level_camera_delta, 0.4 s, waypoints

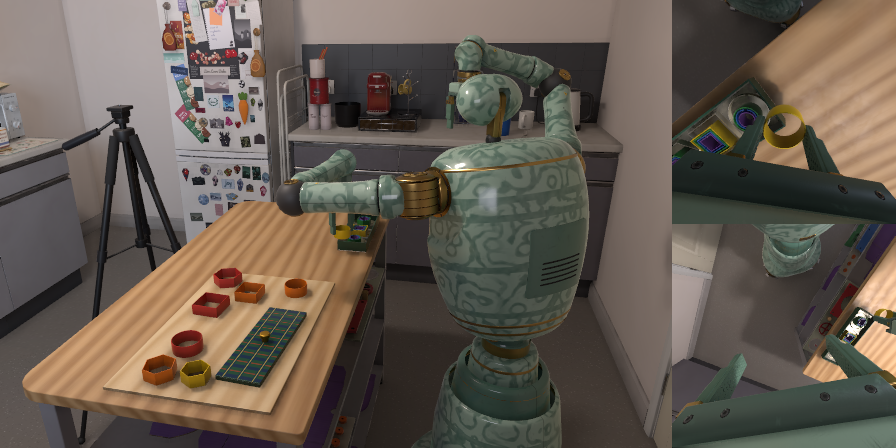R 394 301 1625, 0 100 0, -89 0 -46, 110. L 9 615 1545, -1 100 0, -87 -1 -49, 52. Base. Camera 695, -1 36 93, 100 2 0

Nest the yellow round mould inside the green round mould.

R500500500500500500500 L539507543501495499494 B500500500
